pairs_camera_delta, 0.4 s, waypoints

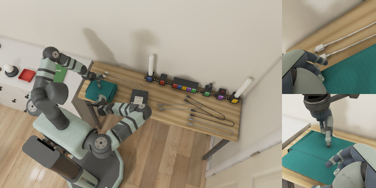R -315 43 1554, -59 14 80, 38 -82 43, 25, tips 13 13 105, 13 65 105, 6 36 63, -8 34 55. L -298 -86 1660, 25 66 71, -13 74 -65, 58, tips 13 8 103, 13 -89 104, 5 -36 62, -8 -34 56. Base. Camera 1495, 0 -47 -88

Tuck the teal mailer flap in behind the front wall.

R: position x=-24 y=+13 z=+35 rotation rx=-0.1 ry=+2.2 rz=+4.1 grip=-1 thumb thumb_x=+0 thumb_y=+0 thumb_z=+0 index index_x=+0 index_y=+0 index_z=+0 middle middle_x=-1 middle_y=+1 middle_z=+0 ring ring_x=+0 ring_y=+0 ring_z=+0 | L: position x=+3 y=+3 z=+0 rotation rx=+0.2 ry=+2.1 rz=+4.1 grip=-2 thumb thumb_x=-1 thumb_y=-2 thumb_z=+0 index index_x=-1 index_y=-1 index_z=+0 middle middle_x=+1 middle_y=+0 middle_z=+1 ring ring_x=+0 ring_y=+0 ring_z=+0 | base forward=+0 left=+0 turn_left=+0.0
